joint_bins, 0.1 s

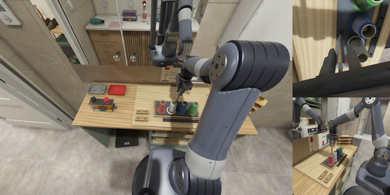R joints -7 33 86 0 61 -114, 510 60 164, 0 0 -100, -86 -52 0, 25. Torso joints 481. Base. Camera 13 171 718, 58 14 -80, 23 -97 0

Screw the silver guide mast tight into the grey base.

128 128 128 128 128 87 57 128 128 128 128
